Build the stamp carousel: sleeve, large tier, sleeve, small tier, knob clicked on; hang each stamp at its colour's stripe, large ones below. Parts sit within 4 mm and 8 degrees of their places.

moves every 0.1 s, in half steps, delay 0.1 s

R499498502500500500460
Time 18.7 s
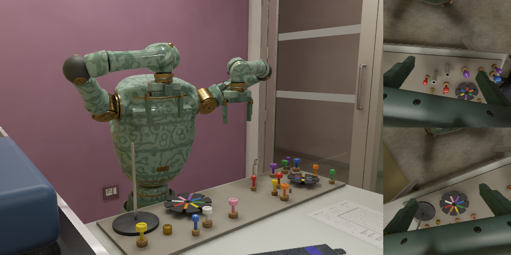C510 R475546535500600500589500545110e408501511 L547557578499600500589501546110e585505640

R502496511509498494460
R506490528524496485460 L499498502
R512480544542494472470
R515468557558492461500
R514450559568494454500
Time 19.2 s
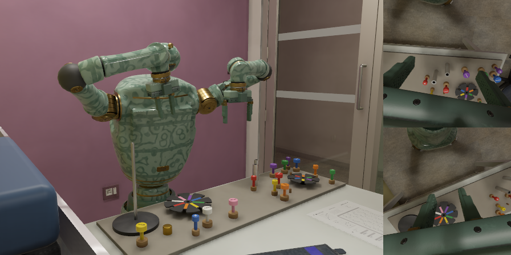C510 R478543543514596523586476546039e405507508 L547557579499600500589501546110e585505640

R511434550569498452500
R504418534568506451500
R499404516570512450500e444582497
R491394496569516452500
R484388477568522454500
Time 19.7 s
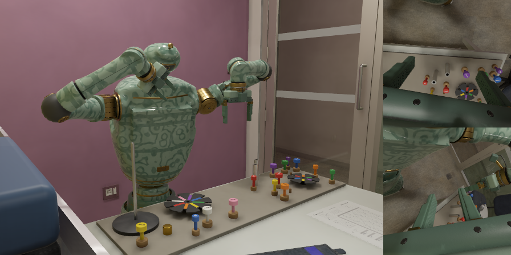C510 R479522552551549570562422509039e392531503 L547557579499600500589501546110e585505640

R476390460566526457500
R469396444564530460500
R465404429562532466500
R459414419560532470500e438536534
R454424409557534475500e437526538
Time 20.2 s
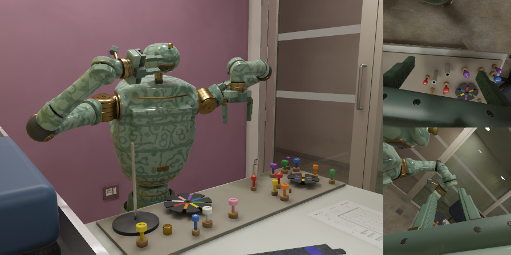C510 R471494537577485562526418448039e376548508 L547557578499600500589501546110e585505640

R450436404555538478500e441522540
R448448400555540481500e438514544
R446460396555540485500
R444472392556542491500
R442486391558544495500
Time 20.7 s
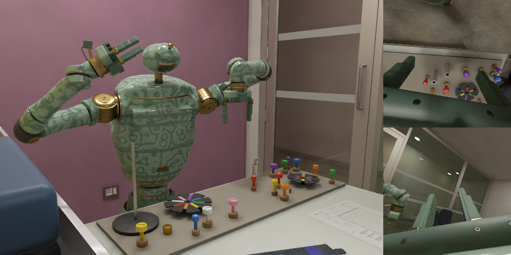C510 R458480510586451515489454412039e358552520 L547557578499600500589501546110e585505640

R453498410549538498500
R470508443535526501500
R482510462524518504500
R485510469519516503500
R483510470519514503500
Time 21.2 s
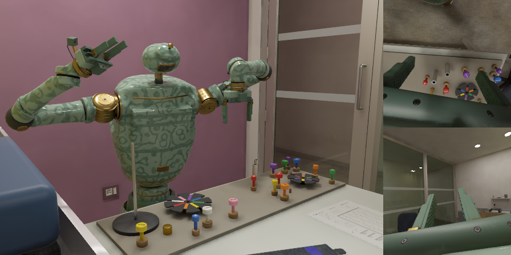C510 R449481492585453474465487407039e346543532 L547557578499600500589501546110e585505640

R483510470521514504500
R482512469520516506500e487474520
R483522470525518509500e491488513
R485540464532522516500e492490512
R486542470534522517500e496494507
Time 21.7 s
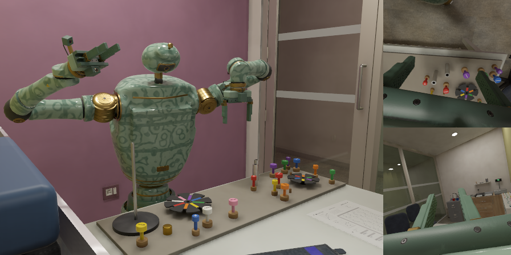C510 R444485483581466453451503413039e342536538 L547557578499600500589501546110e585505640

R486546474536522518500e503504495
R491568477544526528500e515514474
R494592487552528538500e530522453
R498610506555526547500e546524437
R504620524553522554500
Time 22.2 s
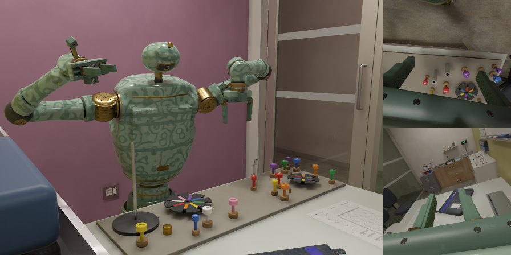C510 R442504477570511430429518432039e344538534 L547557579499600500589501546110e585504640

R504614541549516558500
R500604555543512559500
R498582551535508549500
R498558537525506535500
R499532521515502521500
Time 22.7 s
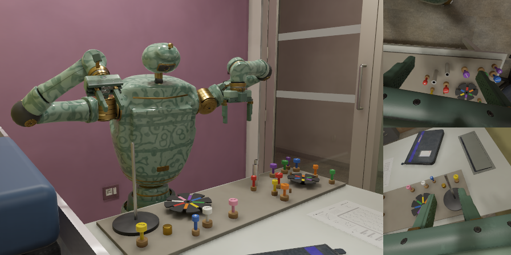C510 R443532488543565438416504446039e359537518 L547557579499600500589501546110e585505640

hold
R499502502
R499500502
hold
L500500500500502500500
L501500498498506499500
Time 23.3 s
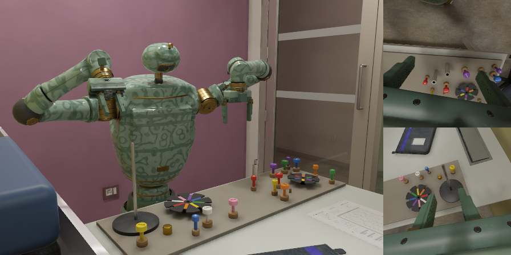C510 R442535490538571440416501446039e361535517 L547557578499600500589501546110e585505640

L502498497497512498500
L502496494496522500500
L503496492494530498500
L505498489492536497500e503506502
L506496487492544495500e503506502
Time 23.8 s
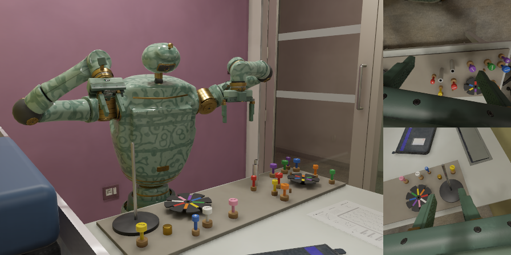C510 R443535490538571440416501446039e361535517 L547556577500600496596501528110e586506640

L507494485490550493500e503510502
L509494482488556492500e505514503
L510492480488562490500e507514504
L512490482486566484500
L513488480486570481500
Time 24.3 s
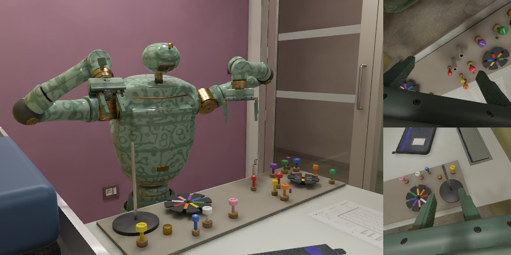C510 R443534490538571440416501446039e361535517 L550555572503599484597494476110e587509641

L514488478487572480500
L517486478486574477500e505516508
L519484479487576472500
L519482479489576469500
L520480480488576466500
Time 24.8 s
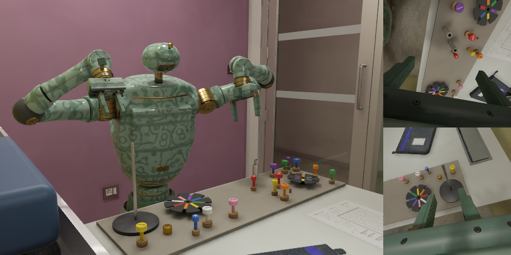C510 R442534490538571440416501446039e361535517 L554551566508594468555469422110e589514642

L522480481489574462500
L523478484490572460500
L523476484491568459500
L524478485492564457500
L524478489496560455500
